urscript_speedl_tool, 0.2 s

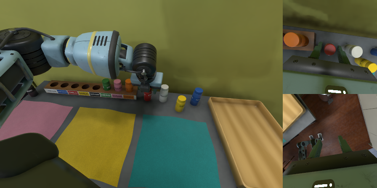R 489 264 -94, 0 100 0, 88 0 -48, 54. L 30 369 420, 10 91 40, 97 0 -23, 48. Base. Head 29 43. Camera 422, 0 68 73, 100 0 0

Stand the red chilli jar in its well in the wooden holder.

speedl(in_tool([0.000, 0.000, 0.000, 0.00, 0.00, 0.00]), a=5) # right
rq_move(130) # right
speedl(in_tool([0.000, 0.000, 0.000, 0.00, 0.00, 0.00]), a=5) # left
rq_move(158) # left
set_base([0.000, 0.000, 0.00])
set_head([0.00, 0.00])
